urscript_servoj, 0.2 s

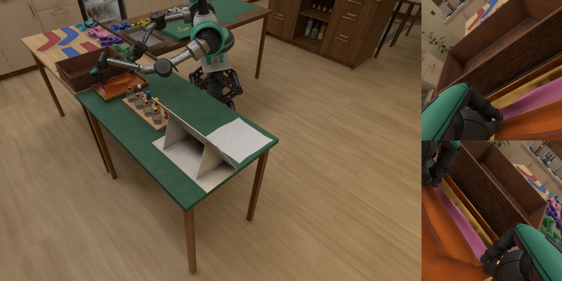R joints 91 1 -94 78 50 -99 111, 532 68 883, -1 0 -100, 83 -56 -1, 0, tips 13 39 125, 25 48 125, 7 50 126, -10 43 56, -22 42 51. L joints 70 21 -36 50 64 -71 -36, 693 182 888, 0 0 -100, -70 72 0, 0, tips 18 -40 124, 26 -50 126, 6 -43 122, -10 -43 56, -22 -42 51. Torso joints 232. Base. Camera 218 1700 1792, -10 -72 -69, -99 12 2
servoj([1.5893, 0.0236, -1.6376, 1.3700, 0.8754, -1.7208, 1.9367]) # right
rq_move(255) # right
set_thumb([0.013, 0.039, 0.125]) # right
set_index([0.025, 0.048, 0.125]) # right
set_middle([0.007, 0.050, 0.126]) # right
set_ring([-0.010, 0.043, 0.056]) # right
set_little([-0.022, 0.042, 0.051]) # right
servoj([1.2224, 0.3743, -0.6303, 0.8793, 1.1131, -1.2316, -0.6352]) # left
rq_move(255) # left
set_thumb([0.018, -0.040, 0.124]) # left
set_index([0.026, -0.050, 0.126]) # left
set_middle([0.006, -0.043, 0.122]) # left
set_ring([-0.010, -0.043, 0.056]) # left
set_little([-0.022, -0.042, 0.051]) # left
set_torso([0.232])
set_base([0.000, 0.000, 0.0000])

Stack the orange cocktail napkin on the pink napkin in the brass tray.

servoj([1.5807, 0.0422, -1.6444, 1.3742, 0.8666, -1.7054, 1.9309]) # right
set_thumb([0.019, 0.076, 0.106]) # right
set_index([0.017, 0.031, 0.117]) # right
set_middle([0.004, 0.031, 0.115]) # right
set_ring([-0.011, 0.043, 0.056]) # right
set_little([-0.021, 0.042, 0.051]) # right
servoj([1.2360, 0.3441, -0.6369, 0.8281, 1.1028, -1.2071, -0.6427]) # left
set_thumb([0.020, -0.074, 0.106]) # left
set_index([0.017, -0.031, 0.116]) # left
set_middle([0.004, -0.033, 0.116]) # left
set_ring([-0.010, -0.042, 0.056]) # left
set_little([-0.021, -0.041, 0.051]) # left
